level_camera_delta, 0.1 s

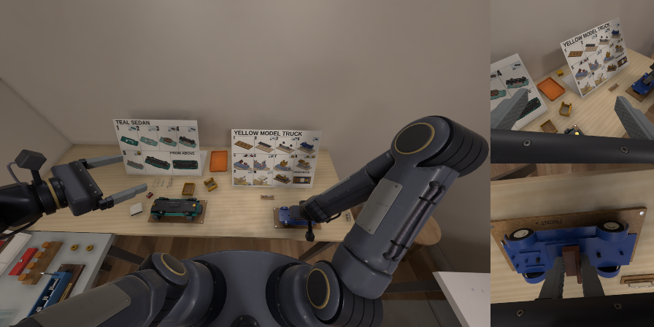R 234 726 293, 1 95 30, -100 0 3, 19. L -296 352 251, 56 44 70, 73 13 -67, 110. Base. Camera 1583, 0 78 63, 100 0 0

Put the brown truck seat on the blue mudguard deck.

R500504500500500500482 L500500500500500500500 B500500500
